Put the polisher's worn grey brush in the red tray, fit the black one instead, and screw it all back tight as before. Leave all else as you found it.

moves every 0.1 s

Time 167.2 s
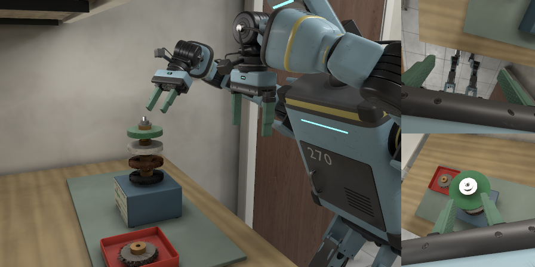C515 R469551502460571442418500557044e516533604 L528551446501600500457500590110e579517392

R515505534509485494503
R511513533509485495500
R507518532510484496500
R504523531510484496500
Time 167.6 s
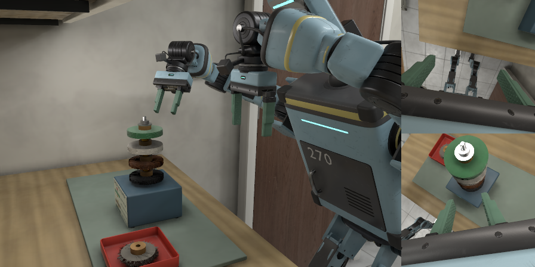C515 R474555517478581445407500536047e520538610 L529551446501600500457500590110e579517392

R502526529510484496505
R501529527510485497500
R499530525511485498500
R498531524511485499500
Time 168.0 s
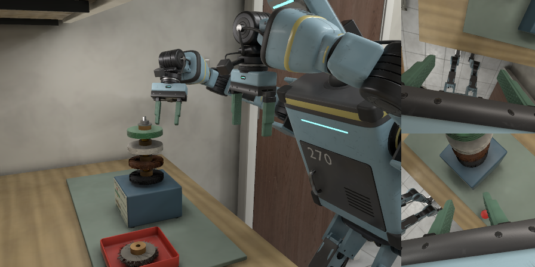C515 R474567529494589455401500514052e521542612 L529551446501600500457500590110e579517392

R496532522511484499500
R496533520511484500500
R496533519511485501500
R495533518510485501500
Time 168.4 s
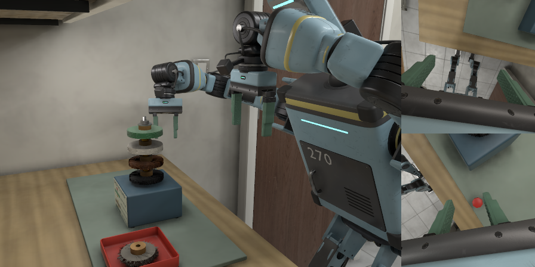C515 R473583539504596471401500488052e520545612 L528551446501600500457501590110e579517392

R494534516510485502500
R494535514510485503500
R495535513510484503500e496503495
R495535512510484503500e495502495
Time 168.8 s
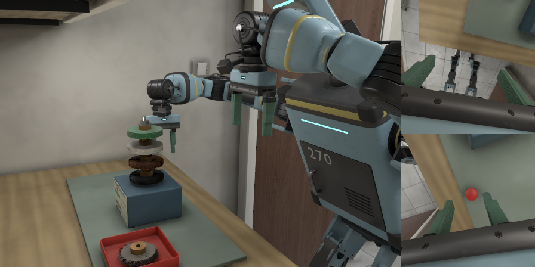C515 R470596544505599484405500467052e518548610 L528551446501600500457501590110e579517392

R495534510510485504500
R496533507509487504500
R497528504507489504500
R499522503504492503500
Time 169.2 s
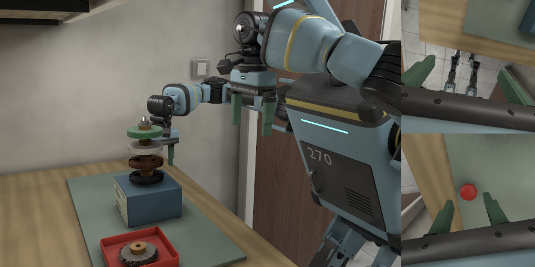C515 R469611548501600499415500448052e516550608 L528551446501600500457501590110e579517392

R500515501502496502500
R500508501
hold
hold
hold
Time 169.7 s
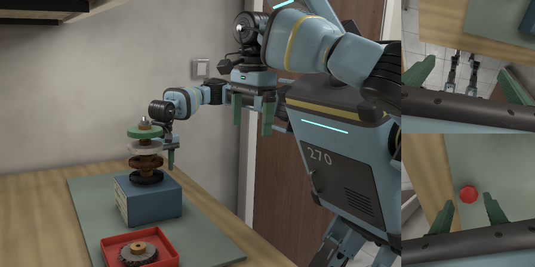C515 R469614548500600500416500446052e516551608 L529551446501600500457501590110e579517392

R499507499
R499514499
R500520500
R500522500
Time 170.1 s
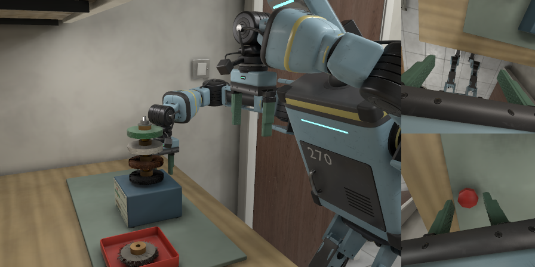C515 R468619548500600500416500446052e515552608 L528551446501600500457501590110e579517392

R500518500
R499511500
R500505500
hold
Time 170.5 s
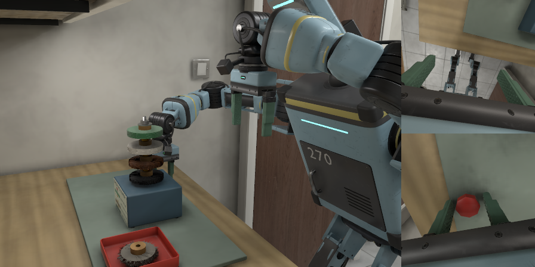C515 R468625548500600500416500446052e515554607 L529551446501600500457501590110e579517392

R500500500
R500500500500500500474
hold
R500500500
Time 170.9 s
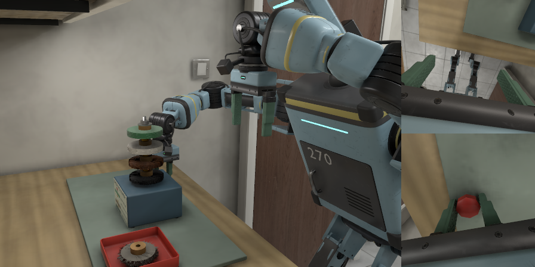C515 R468625548500600500416500446038e515554607 L529551446501600500457501590110e579517392

hold
hold
hold
R500489500500498500500e501493501
R500476499500495500500
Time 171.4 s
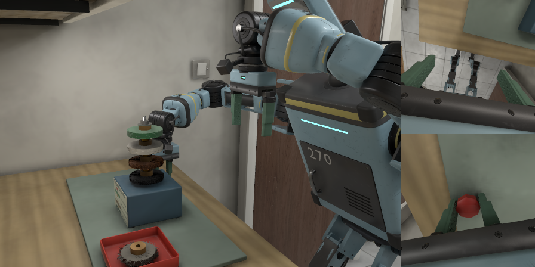C515 R468622548500600500417500444036e515553607 L528551446501600500457501590110e578517392

R500462498500489500500
R500454497500484499500
R499448495500482500500
R499447492501481500500
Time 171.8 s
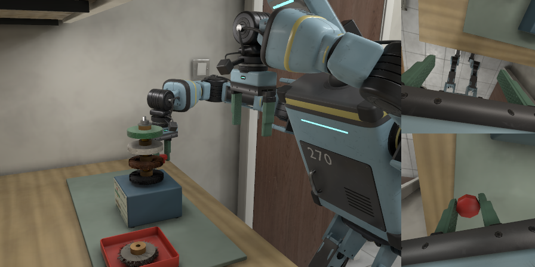C515 R468602546500600499432499427036e516548607 L528551446501600500457501590110e579517392

R499447490501480500500e495480489
R499448489500481499500
R499448488500481499500
R499448486500481500500
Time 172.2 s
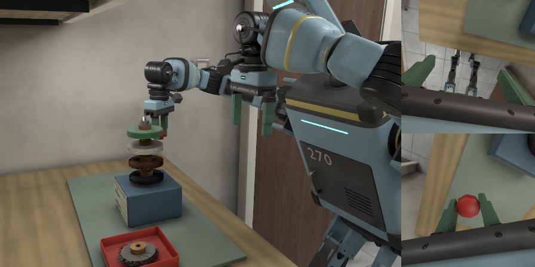C515 R467579541500600500456500410036e513540602 L529551446501600500457501590110e578517392

R498450484500481500500
R498450481500481500500
R498451478500481500500e493474473
R497453476500481500500
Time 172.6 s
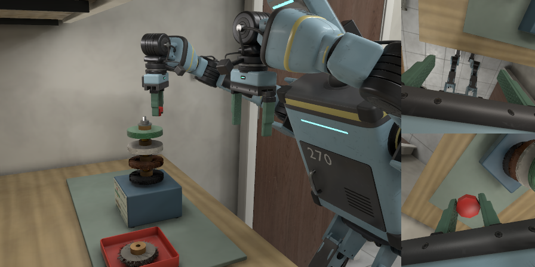C515 R466557533500600500484500401036e510531592 L528551446501600500457501590110e578517392

R496456472500481500500
R496460467500481500500
R496465462500481501500
R495472457500481501500e499476453
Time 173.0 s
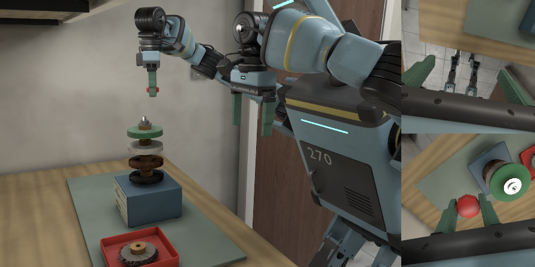C515 R465542520500600500509500400036e507521575 L528551446501600500457501590110e578517392

R494484452500481500500e501479450
R494497450500481501500e499489451
R494516456500481501500
R495528465500482500500
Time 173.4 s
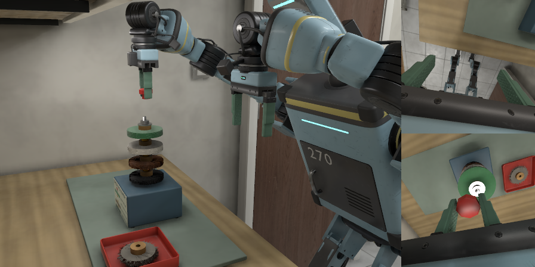C515 R462542498500600500540500408036e506516555 L529552446501600500457501590110e578517392

R497529479500487500500
R499523491500492500500
R500512499499496500500
R500504500
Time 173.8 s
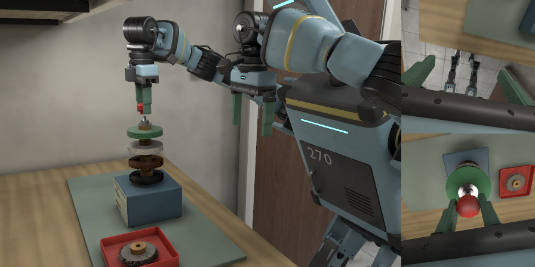C515 R462551494500600500550500413036e504521553 L529551446501600500457501590110e579517392

hold
hold
R500501500
R501503501
R500505501
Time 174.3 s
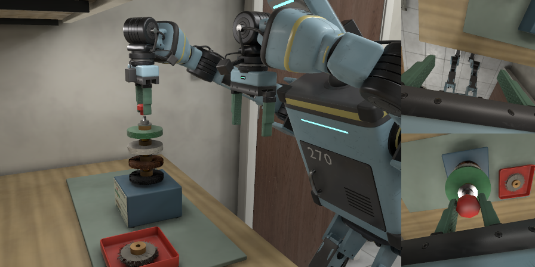C515 R462551494500600500550500413036e504521554 L529551446501600500457501590110e579517392

R500505500
R500504500
R500504500
hold
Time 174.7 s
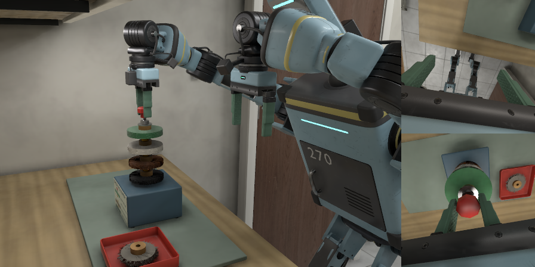C515 R462553494500600500550500413036e503522554 L529551446501600500457501590110e579517392

hold
hold
R500501500
R500502500500504500500
R500501500500523500500
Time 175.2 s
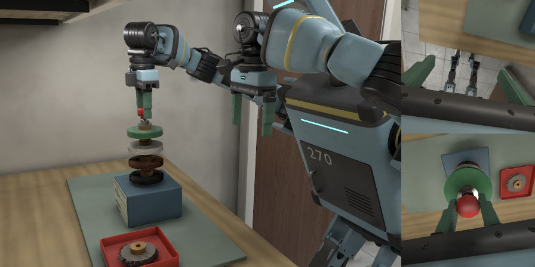C515 R462554494500600500548500412036e503523555 L529551446501600500457501590110e579517392

R500500500500544500500
R500500500500554500500e503493500
R500500500500556500500
R500500500500556500500
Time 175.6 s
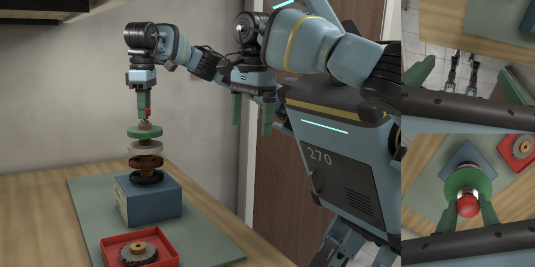C515 R462554494500600500477500403036e504521555 L529552446501600500457501590110e578517392

R500500500500556500500
R500500500500556500500e504493501
R500501500500556500500
R500501500500556500500
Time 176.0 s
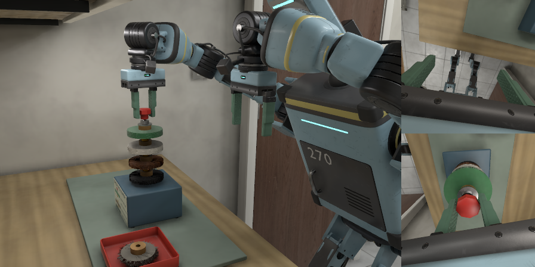C515 R462554494500600500413500451036e505518555 L529551446501600500457500590110e579517392

R500500500500556500500
R500500500500556500500e504493499
R500500500500556500500
R500500500500556500500
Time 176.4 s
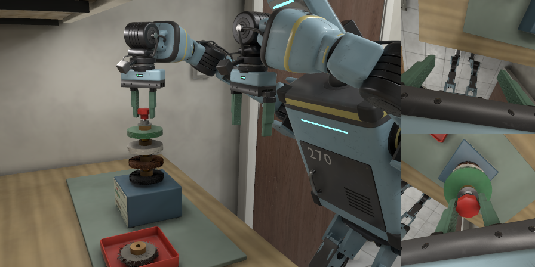C515 R462554494500600500405500532036e507516554 L529552446501600500457501590110e578517392

R500500500499556500500e504492500
R500500500499556500500
R500500500499556500500
R500500500499556500500
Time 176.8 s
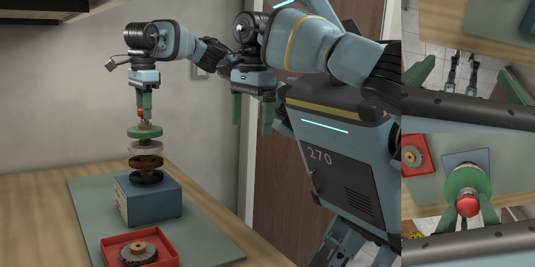C515 R462554494500600500460500592036e508513554 L529551446501600500457501590110e579517392

R500500500499556500500e506491498
R500500500499556500500
R500500500499556500500
R500500500499556500500
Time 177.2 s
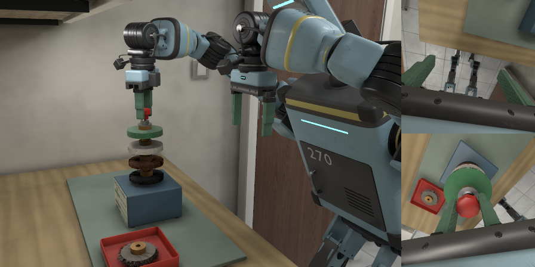C515 R462554494500600500531499595036e510509552 L529551446501600500457501590110e578517392

R500500500499556501500
R500500500499555501500
R500500500499554501500
R500500500499555501500
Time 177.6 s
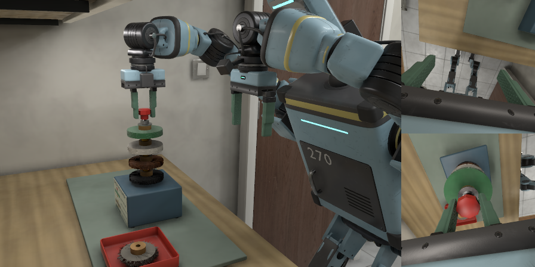C515 R462554494501600500591499542036e512507551 L528551446501600500457501590110e578517392

R500500499499553501500
R500500500500535501500
R500500500500513501500
hold
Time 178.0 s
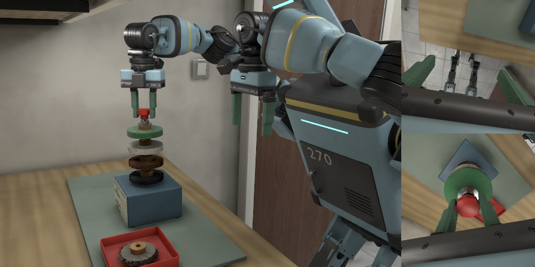C515 R462554494501600500598499481036e514505550 L528551446501600500457501590110e578517392

R500500500500500501500
R500500500500500501511
R500500500500499501500e497503502
R500500500500494501500e495505504
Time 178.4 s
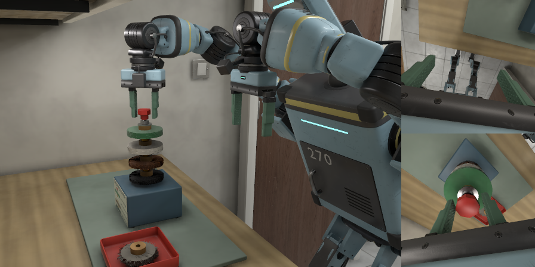C515 R462554494500600500598500482047e514505551 L529551446501600500457501590110e578517392

R499501500500476500500e489515507
R499500500500457500500
R499502501500448500500
R500499500500446500500
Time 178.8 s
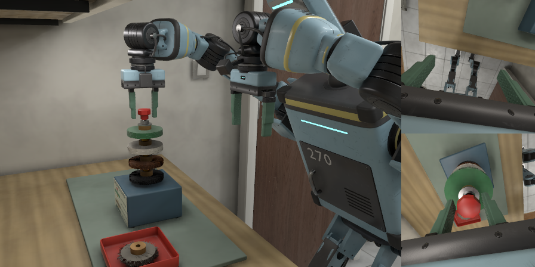C515 R462554494500600500590500544047e510511553 L528551446501600500457501590110e578517392

R501500500501445500500
R500500500500444501500
R500501500500444500500
R500500500500445500500
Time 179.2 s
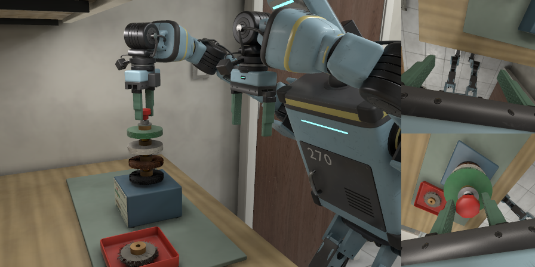C515 R462554494500600500528500596047e507514554 L528551446501600500457501590110e578517392

R500500500500446500500e498502500
R500500500500447500500
R500499500500446500500
R500500500500445500500
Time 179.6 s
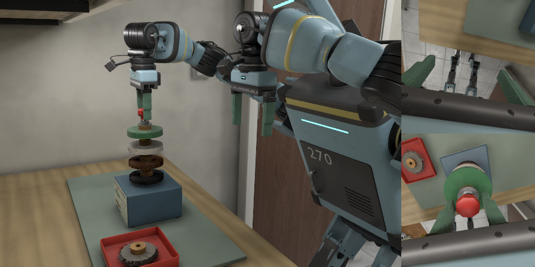C515 R462554494500600500460500592047e506516554 L529551446501600500457501590110e579517392

R500500500500445501500
R500500500500445501500e498503501
R500500500500445500500
R500500500500445500500
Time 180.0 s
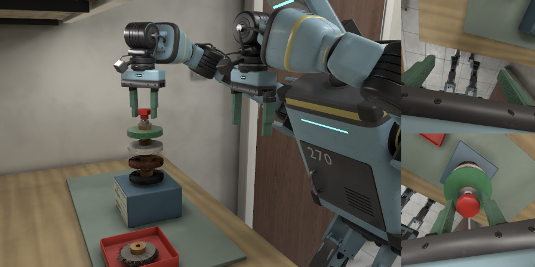C515 R462554494500600500403500523047e505519555 L529551446501600500457501590110e579517392

R500501500500445500500
R500500500500444500500
R500500500501444500500
R500500500501445500500e500502499
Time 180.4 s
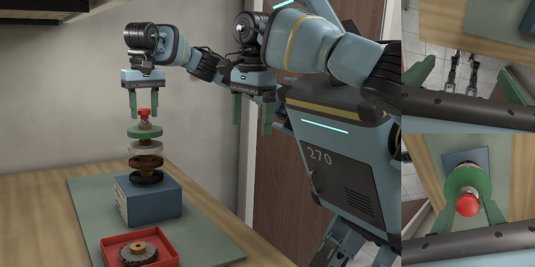C515 R462554494500600500417500444047e504522555 L529551446501600500457501590110e579517392

R500500499500445500500
R500499500500445500500
R500500501500445500500
R500500500500445500500
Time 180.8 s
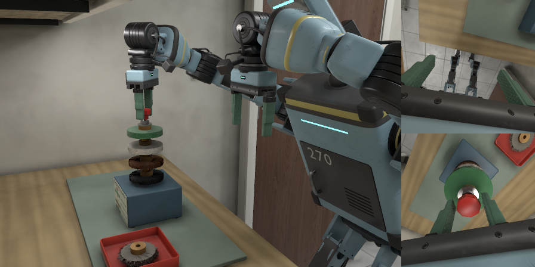C515 R462554494500600500474500403047e503523555 L529551446501600500457500590110e579517392

R500500500500444500500
R500500500500446500478e498502498
R500500500500462500500
R500500500500483500500
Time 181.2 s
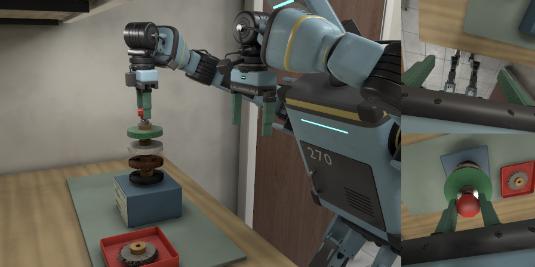C515 R462554494500600500547500412036e502525554 L529551446501600500457500590110e579517392

R500500500500512500500
R500500500500539500500
R500500500500553500500
R500500500500556500500e503493501
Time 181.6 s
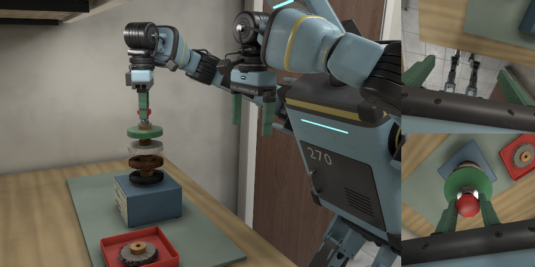C515 R462554494500600500492500400036e502524554 L529551446501600500457501590110e578517392

R500500500500557500500
R500500500500556500500
R500500500500556500500
R500500500500556500500
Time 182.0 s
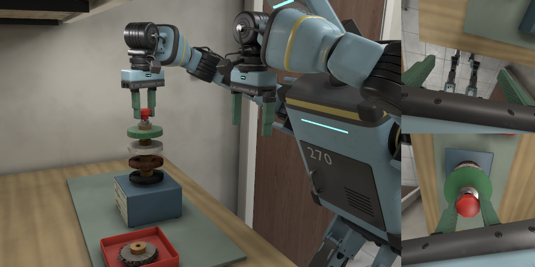C515 R462554494500600500421500439036e503522555 L529551446501600500457501590110e579517392

R500500500500556500500e503493499
R500500500500556500500
R500500500500556500500
R500500500500556500500
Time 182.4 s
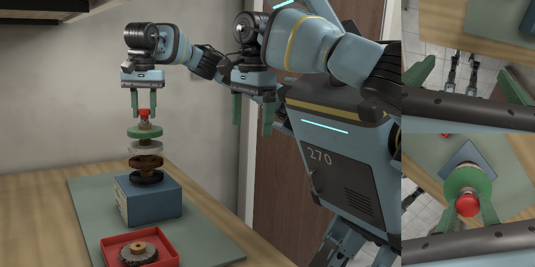C515 R462554494500600500402500518036e505520555 L529551446501600500457501590110e579517392

R500500500499556500500
R500500500499556500500e504492501
R500500500500556500500
R500500500500557500500
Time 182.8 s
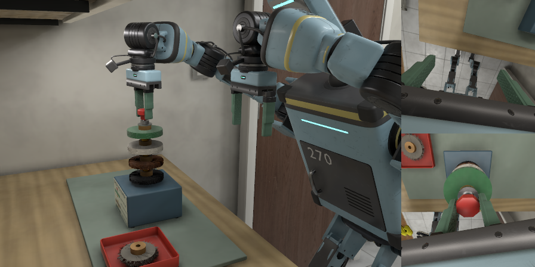C515 R462554494500600500438500579036e506517554 L529551446501600500457501590110e579517392

R500500500499557500500
R500500500500556500500
R500500500499556500500e504492499
R500500500499556500500
